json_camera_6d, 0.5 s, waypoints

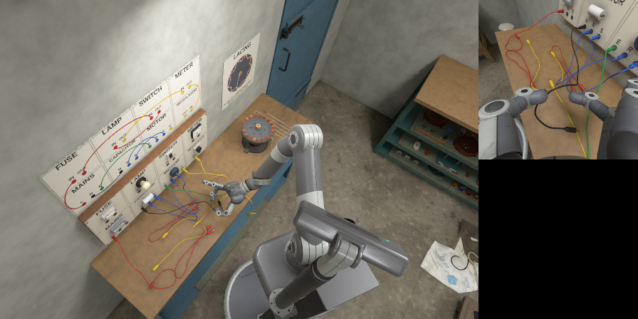R -125 223 1537, -82 50 27, -36 -83 42, 35, tips 0 -30 157, 30 123 159, 0 28 160, -30 125 157. Base. Camera 2381, 7 -53 -85
{"arm": {"position": [-0.125, 0.223, 1.537], "rotation": [-0.437, -0.251, -0.864, -0.361, -0.831, 0.424], "gripper": 0.035, "thumb": [0.000, -0.030, 0.157], "index": [0.030, 0.123, 0.159], "middle": [0.000, 0.028, 0.160], "ring": [-0.030, 0.125, 0.157]}, "base": [0.000, 0.000, 0.000]}

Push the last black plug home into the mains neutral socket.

{"arm": {"position": [-0.110, 0.198, 1.556], "rotation": [-0.587, -0.045, -0.808, -0.147, -0.976, 0.161], "gripper": 0.036, "thumb": [0.000, -0.030, 0.157], "index": [0.030, 0.125, 0.157], "middle": [0.000, 0.028, 0.160], "ring": [-0.030, 0.125, 0.157]}, "base": [0.000, 0.000, 0.000]}
